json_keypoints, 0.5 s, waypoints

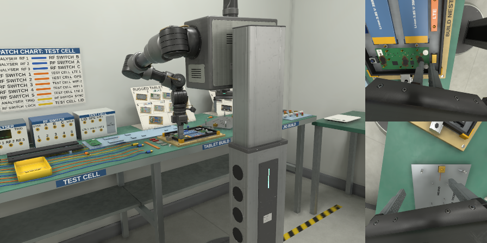R 467 -300 116, 0 0 -100, 76 65 0, 110. L 357 86 39, 0 0 -100, -98 19 0, 13. Base. Camera -915 798 434, 85 -49 -21, -50 -86 -4
{"right": {"points": [467.1, -300.0, 235.9, 418.1, -342.2, 115.7, 516.9, -257.8, 116.1]}, "left": {"points": [357.3, 85.5, 158.7, 341.0, 88.9, 38.7, 373.5, 82.4, 38.7]}, "base": [0.0, 0.0, 0.000]}

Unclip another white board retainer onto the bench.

{"right": {"points": [467.2, -299.9, 235.9, 418.1, -342.0, 115.7, 517.0, -257.6, 116.1]}, "left": {"points": [356.0, 91.1, 176.8, 346.0, 93.2, 56.8, 365.7, 89.3, 56.8]}, "base": [0.0, 0.0, 0.001]}
